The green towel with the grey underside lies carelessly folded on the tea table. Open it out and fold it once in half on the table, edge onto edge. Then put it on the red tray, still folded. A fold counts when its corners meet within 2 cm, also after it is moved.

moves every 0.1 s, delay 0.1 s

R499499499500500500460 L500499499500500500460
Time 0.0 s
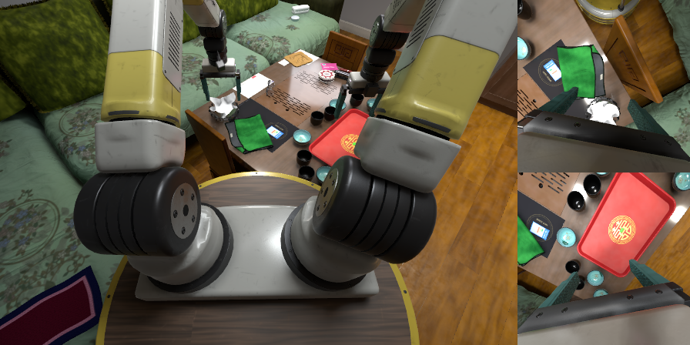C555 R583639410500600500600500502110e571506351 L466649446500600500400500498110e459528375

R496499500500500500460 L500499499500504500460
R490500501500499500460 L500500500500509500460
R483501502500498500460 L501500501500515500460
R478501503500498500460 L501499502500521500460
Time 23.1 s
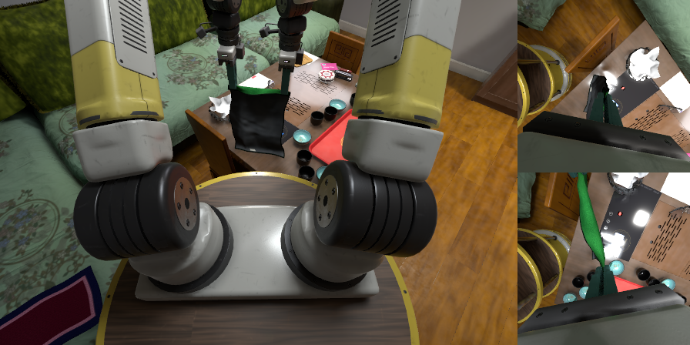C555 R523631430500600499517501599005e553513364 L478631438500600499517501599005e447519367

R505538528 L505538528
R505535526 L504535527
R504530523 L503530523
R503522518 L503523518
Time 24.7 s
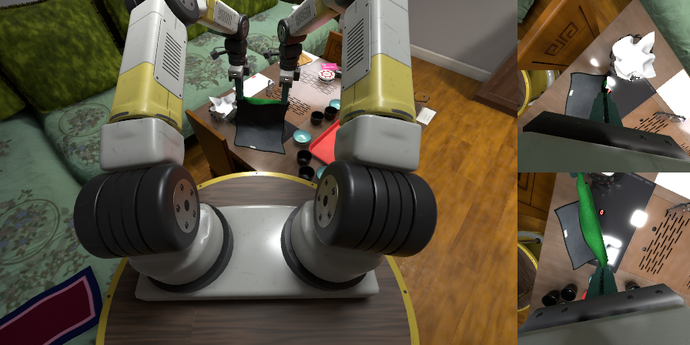C555 R526655449500600500517500599005e551537379 L481655456500600500517500599005e455546382

R498508481500502500500 L498508484500502500500
R497512477500503500500 L497513479500502500500
R497521478500500500500 L497521478
R497531483500497500500 L497531479500497500500
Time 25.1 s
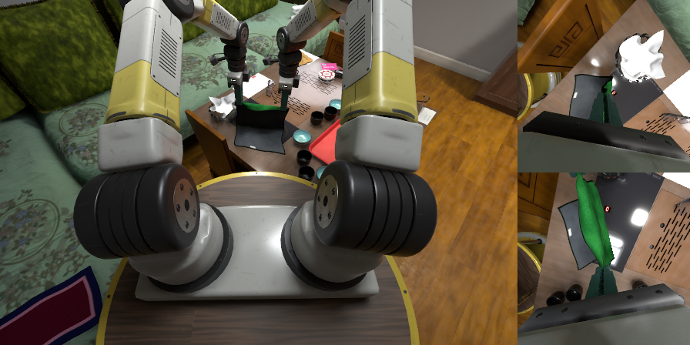C555 R525659442500600500520500598005e551534378 L480659450500600500519500598005e453543381

R498537487500495500500 L497538480500495500500
R498537488500494500500 L497538480500495500500
R498532487501495500500 L497533479500495500500
R499525486501496500500 L498528479501496500500
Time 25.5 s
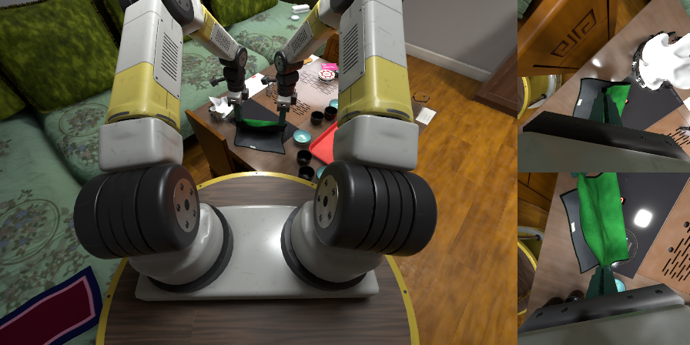C555 R524674436500600499513501599005e550541381 L479674442500600500514500599005e453546382

R499517487500497500500 L499521482501497500500
R499512489500498500500 L499516485500497500500
R500507493 L499509491
R500502497500499500500 L499503495
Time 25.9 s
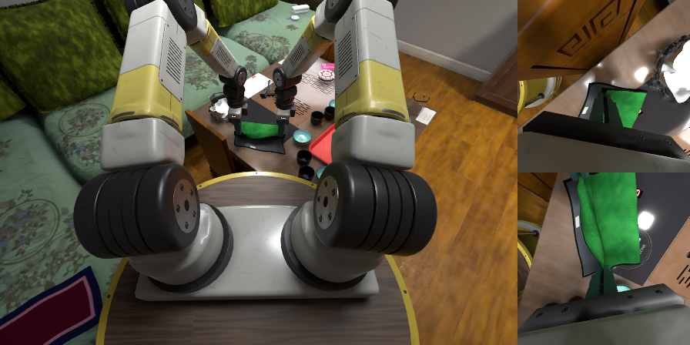C555 R524683430500600500509500600005e548544383 L479685434500600500508500600005e454549383

R500499499
hold
L500499500
R500501497 L499501497
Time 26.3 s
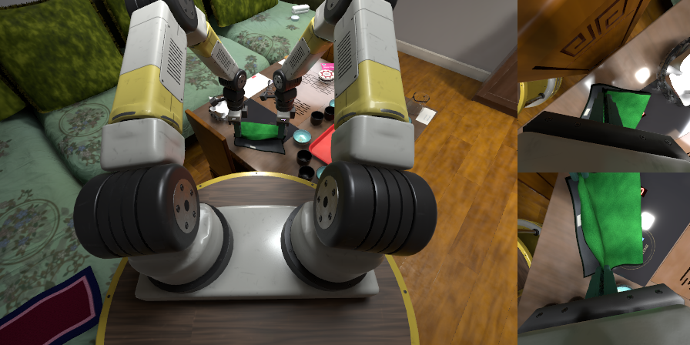C555 R524684430499600500508500600005e548545383 L478686433500600500508500600005e454549383

R499504494 L499504493
R499505492 L499505492
R499505492 L499505492
R499503494 L499503494
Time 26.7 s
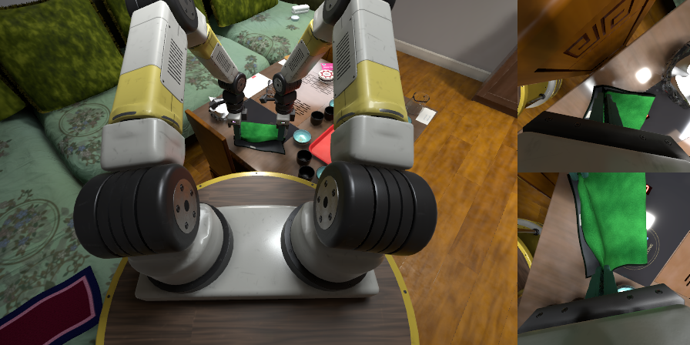C555 R524686428500600500508500600005e548545383 L478688431500600500508500600005e454549383

hold
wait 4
L499500499
hold
hold
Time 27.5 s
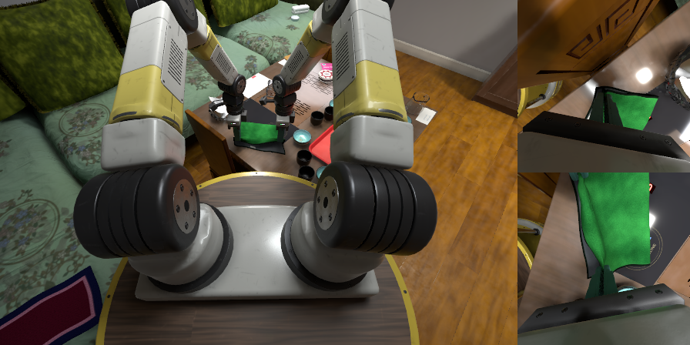C555 R523686427499600500508500600005e547545383 L478689430500600500508500600005e454549383

R500499499500499499532 L499499499500499500531
hold
R500499499500500500500
hold
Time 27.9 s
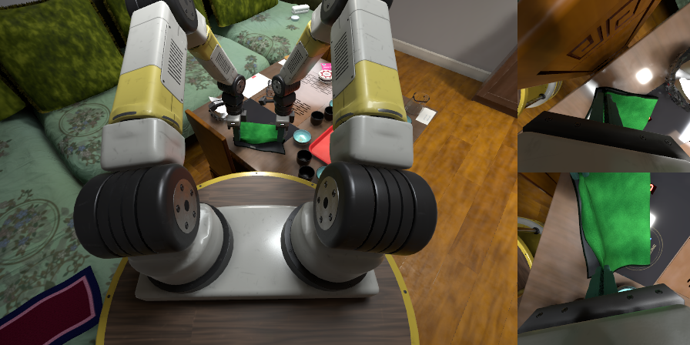C555 R523686427500600500507500600005e546545383 L477689430500600500507500600011e454549383

hold
hold
hold
hold
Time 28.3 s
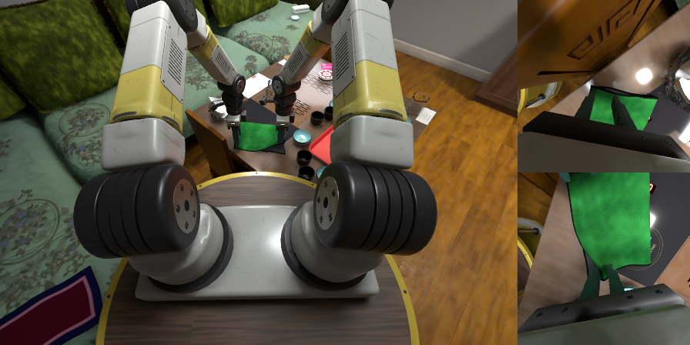C555 R523686427500600500507500600030e547545383 L477689430500600500507500600036e454549383

hold
R499496499 L501494499
R499492499e505498499 L500485499
R500492499 L500485499
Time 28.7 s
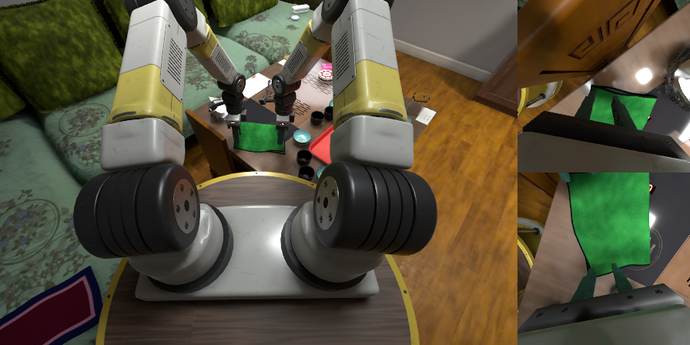C555 R523685427500600500507500600037e547545383 L478687430500600500507500600036e454548383

L500492500
R500499499
hold
R500499499500500500496 L500500499500500500496
R501504496501502500500 L501504498500502500500
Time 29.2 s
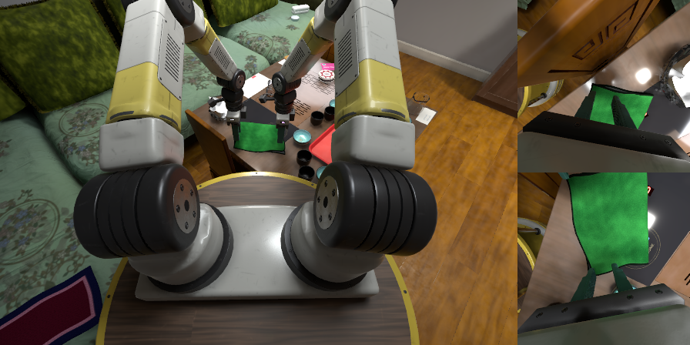C555 R523684427500600500507500600037e548543382 L477684430500600500507500600036e454545382

R503511492501504500500 L503511497500505500500
R503517490500505500500 L504517496500505500500
R502520492500504500500 L503520497501504500500
R501518495 L501518498
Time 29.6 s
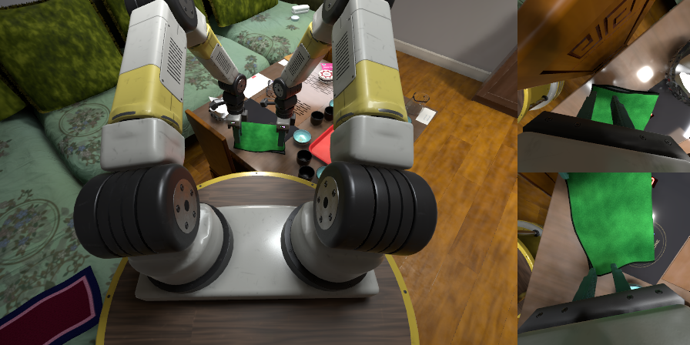C555 R524689424500600500512500599033e547545383 L478689429500600499512501599032e454549383

R500514497 L500513499
R500507499 L500508499
R500502499
R500501499
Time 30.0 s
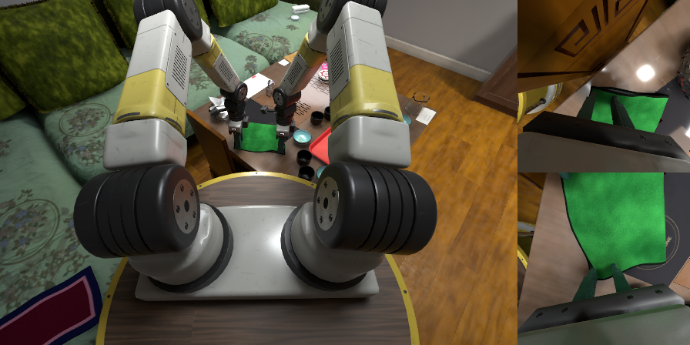C555 R524695423500600500514500599033e545550384 L479695429500600500514500599032e456554384

hold
R500500499500500500497 L500501499500500500497
hold
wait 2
R500501499500500500497 L500500498500500500497
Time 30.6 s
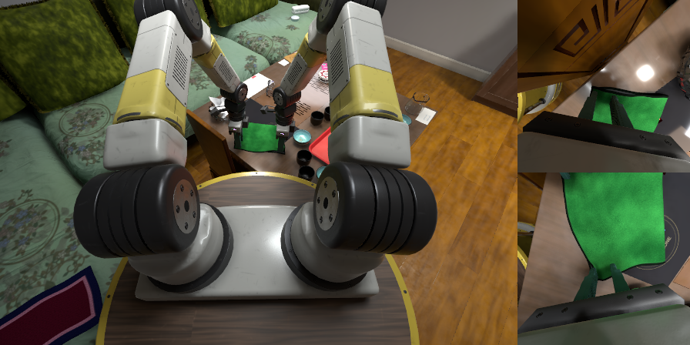C555 R524695423500600500514500599030e545550384 L479695429500600500514500599029e456554384

hold
R500500499500500500497 L499500498499500500497
hold
R500501499499500500497 L500501499500500500497
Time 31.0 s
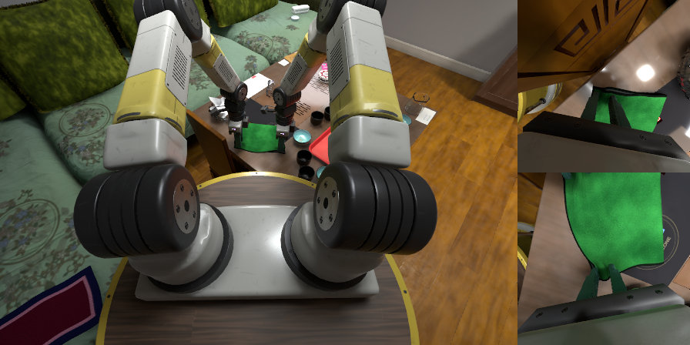C555 R524695423500600501514500599024e545550384 L479695429500600500514500599023e455554384

hold
R500501499500500500497 L500500499500500500497
hold
R500500498500500500497 L499501498500500500497
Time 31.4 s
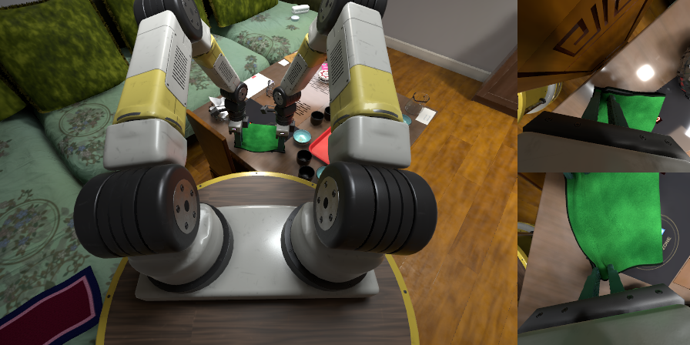C555 R524695423500600500514500599019e545550385 L479695429500600500514500599018e455554384

hold
R500501498500500500497 L499500498500500500497
hold
R501501499500500500497 L499500498499500500497
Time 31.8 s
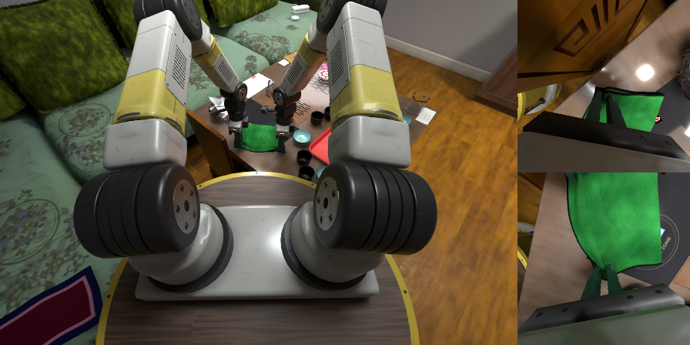C555 R524695423500600500514500599015e545550385 L479695429501600501514499599013e455554384

hold
R500501499500500500497 L499501499500500501497
hold
hold
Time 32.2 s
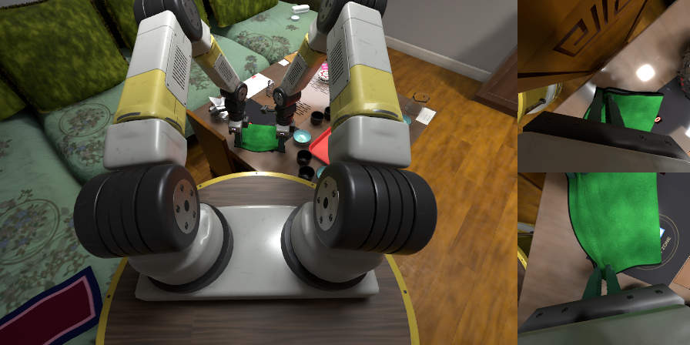C555 R524695423500600500514500599012e545550385 L479695429500600500514500599009e455554384

hold
R501500498500500500497
R501496499 L500495499
R500489499 L500488499
R500480499 L499480499
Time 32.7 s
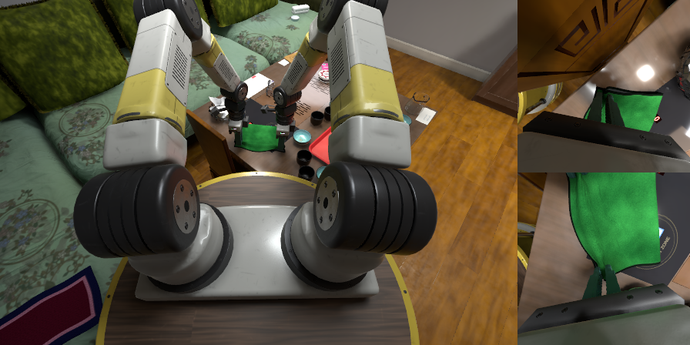C555 R525694423500600500514500599011e546549384 L479694429500600500514500599009e456553384

R500473499500500500497 L499473499
R501472499 L500472498
R500475499 L500475499500500500497
R500483499 L500484499500500500506
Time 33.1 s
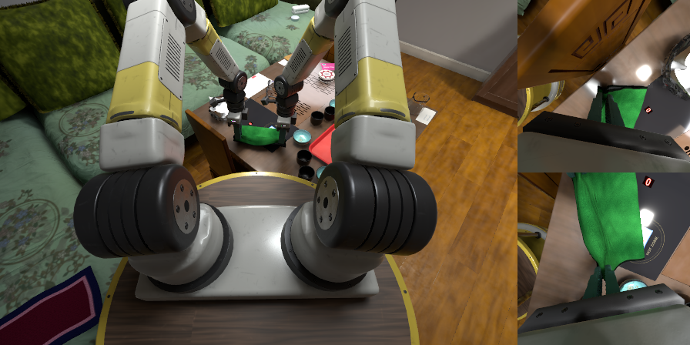C555 R525683423499600500514500599010e547541381 L479683429500600500514500599009e454545382

L500493499
hold
hold
hold
hold
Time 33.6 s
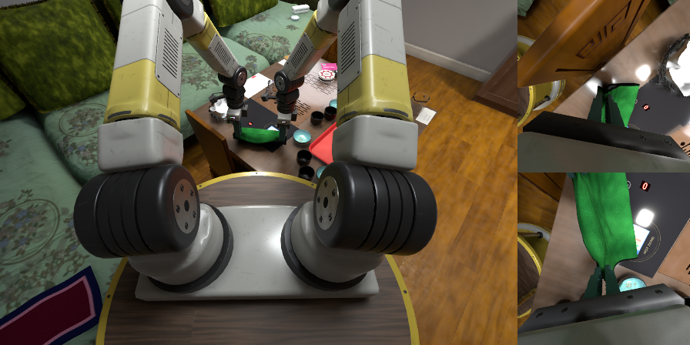C555 R525680423500600500514500599010e548538380 L479680429500600500514500599009e454542381

R502490501500499499500 L502490499500499500500
R505480502500497499500 L505480499500497500500
R508471503500496500500 L507471498500496500500
R510466504500496500500 L510466498499496500500
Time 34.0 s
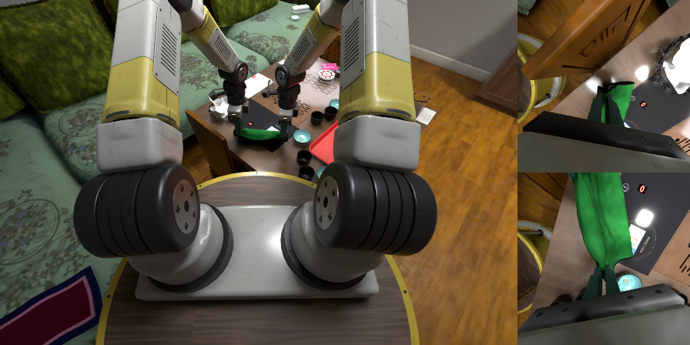C555 R526675424500600500511500599009e549535379 L480675428500600500511500599009e454539379

R512459505500495500500 L512459498499495500500
R513454507500494500500 L513454497500494500500
R516452507500494500500 L514452497500493500500
R518454508499493500500 L517454497500493500500
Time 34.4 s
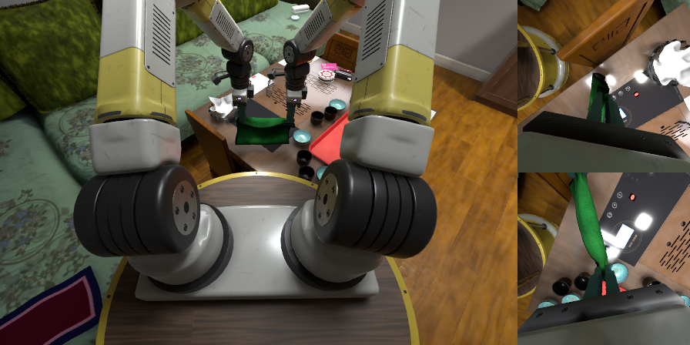C555 R531656427500600501503499600009e556525372 L485656428500600500503500600009e455527374

R525462511499491500500 L527462498500492500500e510486491
R534473514500490500500 L537473499499490500500e519494496
R541486516500489500500 L545486500499489500500e529503502
R544495517500489500500 L550495501500489500500e533509505
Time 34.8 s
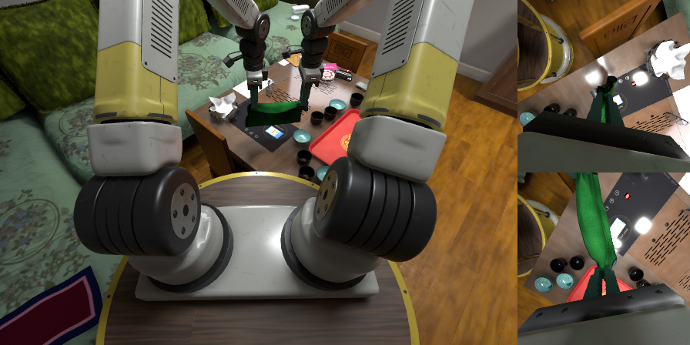C555 R544642433500600500490500599009e565519366 L499642428500600500490500599009e460519369

R545499518500489500500 L551499501501489500500
R545500517500489500500 L551499501501489500500
R545499517501489500500 L550499500500489500500
R544499517501489500500 L549500500500489499500
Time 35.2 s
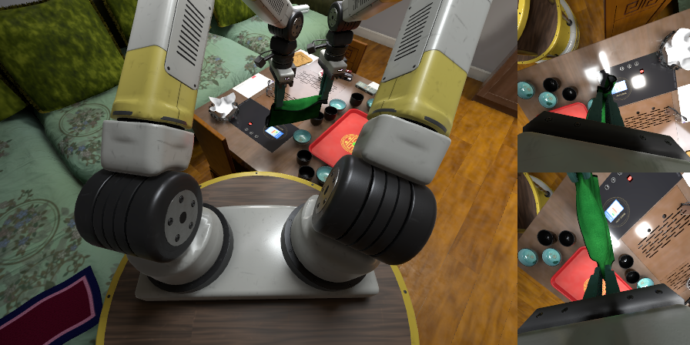C555 R564642440500600499473501596009e575526366 L521641429499600500473500596009e475523370

R544499517500489499500 L549500501501489499500
R544500517500489499500 L550499501501489500500
R544499517501489500500 L550499501500489500500
R544499517501489500500 L549500501500489499500
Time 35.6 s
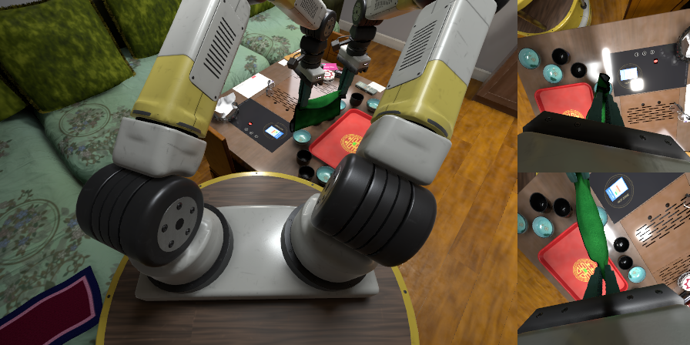C555 R583642448500600499457500590009e583535367 L543641429500600500457500590009e491530370

R543503516500488499500 L549503500500489499500
R540509516500488499500 L547508499501489500500
R534521512502490499500 L541521498501490499500
R526533507504491498500 L533533496502491498500
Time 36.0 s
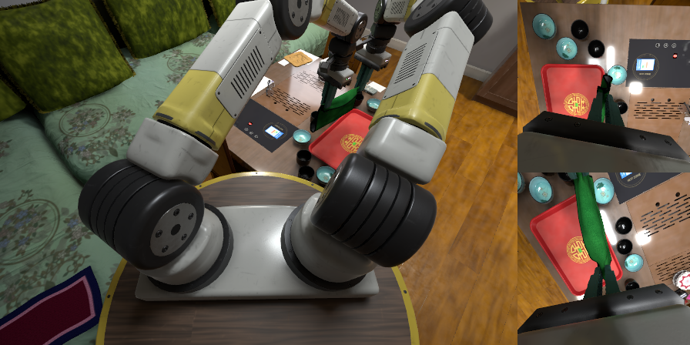C555 R602645456500600500443500582009e587550371 L565645430500600500443500582009e507543369

R519539504505492497500 L525541493502492498500
R516542500505493497500 L521543491502493498500
R517542493503495498500 L521542487502495498500
R519539486501496499500 L522540482502497498500
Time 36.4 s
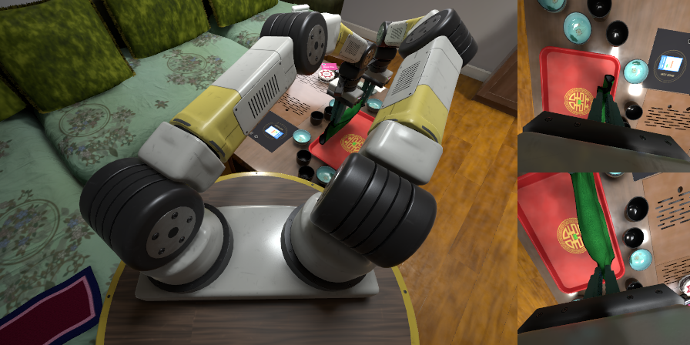C555 R611663457502600505434498575009e590562372 L576663427502600502434500575008e517558367

R522535479500498500500 L523538476
R524534474498500501500 L523535474501499498500
R523533473498500501500 L523533473501500498500
R522530474498500500500 L521531474501500498500
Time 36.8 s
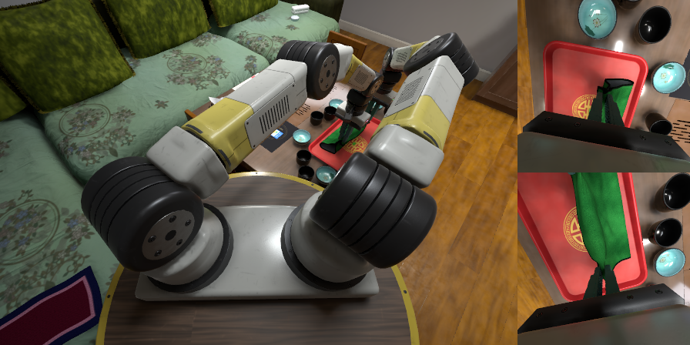C555 R621679448501600504432498573009e596571369 L587679417504600504432500573008e524569363

R520526477498500500500 L519526476502500498500
R516521481 L516521480502500497500
R512515485 L511516485
R508510489 L508510489501500498500
